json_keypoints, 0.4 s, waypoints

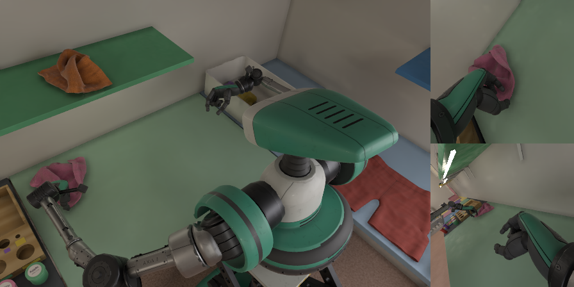R 529 -165 189, -39 78 -49, 89 45 0, 16, tips 15 25 124, 15 68 125, 6 44 75, -10 40 66, -22 39 60. L 589 435 16, -4 0 -100, -91 42 3, 11, tips 15 -28 124, 15 -65 125, 6 -44 74, -10 -40 66, -22 -39 58. Base. Camera -160 515 1015, 48 -50 -72, -65 -76 9
{"right": {"points": [575.2, -258.1, 248.2, 512.6, -172.6, 189.0, 544.5, -156.7, 189.0], "thumb": [15.1, 25.3, 124.0], "index": [15.4, 68.4, 125.2], "middle": [6.5, 43.5, 74.6], "ring": [-9.8, 40.0, 66.3], "little": [-21.5, 39.4, 59.9]}, "left": {"points": [593.1, 434.9, 136.3, 574.8, 441.2, 16.9, 602.9, 428.1, 15.9], "thumb": [15.3, -28.4, 124.1], "index": [15.4, -64.8, 124.7], "middle": [5.8, -44.2, 74.1], "ring": [-9.8, -39.8, 65.7], "little": [-21.7, -39.4, 58.5]}, "base": [0.0, 0.0, 0.000]}

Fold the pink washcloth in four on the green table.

{"right": {"points": [575.8, -257.7, 248.0, 513.3, -172.3, 188.8, 545.0, -156.5, 188.8], "thumb": [14.9, 25.2, 124.0], "index": [15.3, 68.6, 125.2], "ring": [-10.6, 40.1, 66.3], "little": [-21.4, 39.4, 60.1]}, "left": {"points": [593.6, 434.7, 133.9, 579.9, 438.9, 14.3, 598.0, 430.5, 13.6], "thumb": [16.3, -46.8, 119.0], "index": [17.5, -50.3, 119.8], "middle": [5.8, -44.2, 71.1], "ring": [-9.8, -39.8, 62.7], "little": [-20.7, -39.4, 56.5]}, "base": [-0.1, 0.0, 0.000]}
